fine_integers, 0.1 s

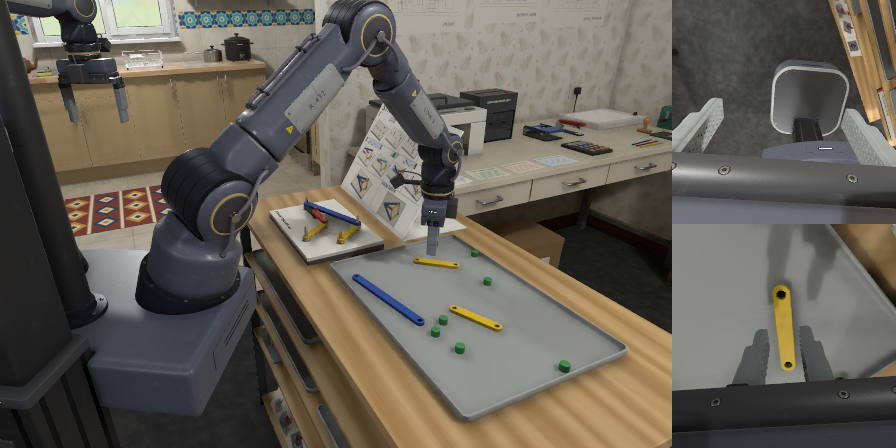R 382 -558 52, 0 0 -100, 99 -16 0, 27. L 402 191 327, 0 0 -100, 0 -100 0, 110. Base. Camera -544 -484 536, 89 14 -42, 14 -99 -2
38224,-55766,5162,-23902,-20365,37,2739,40213,19106,32659,-31410,0,30,11000,0,0,0

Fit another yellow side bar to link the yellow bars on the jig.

38252,-55673,4898,-23849,-20433,34,2739,40182,19130,32661,-31416,0,14,11000,1,-1,-2
